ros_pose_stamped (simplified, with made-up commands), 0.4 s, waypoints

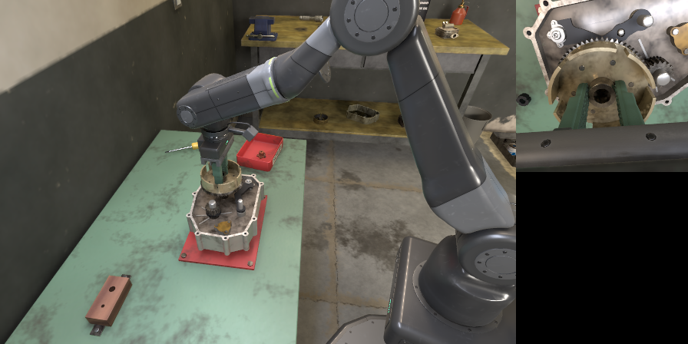R 637 -34 158, 0 0 -100, -21 98 0, 29. Camera 278 477 676, 34 -69 -64, -90 -43 -1
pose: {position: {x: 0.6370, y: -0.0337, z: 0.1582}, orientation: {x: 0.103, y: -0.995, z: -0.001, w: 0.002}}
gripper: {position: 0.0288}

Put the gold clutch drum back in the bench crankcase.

pose: {position: {x: 0.6370, y: -0.0343, z: 0.1388}, orientation: {x: 0.103, y: -0.995, z: -0.001, w: 0.002}}
gripper: {position: 0.0001}
